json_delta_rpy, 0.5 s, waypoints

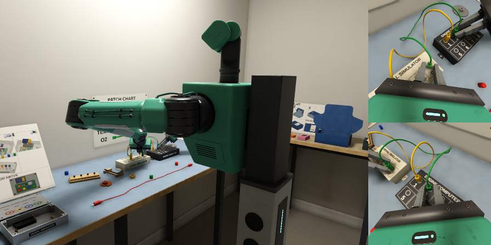R 662 -251 60, 47 55 -69, 76 -65 0, 21. L 631 -84 65, 45 -54 -71, -77 -64 -1, 21. Base. Camera -435 855 504, 62 -76 -18, -77 -64 3

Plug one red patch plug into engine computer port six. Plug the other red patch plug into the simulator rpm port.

{"right": {"position": {"x": -32.5, "y": -19.6, "z": 54.9}, "rotation": {"roll": -1.9, "pitch": 0.7, "yaw": 0.9}}, "left": {"position": {"x": -29.6, "y": 42.4, "z": 52.4}, "rotation": {"roll": 1.7, "pitch": 0.8, "yaw": -0.4}}, "base": {"forward": 0.1, "left": 0.0, "turn_left": 0.0}}
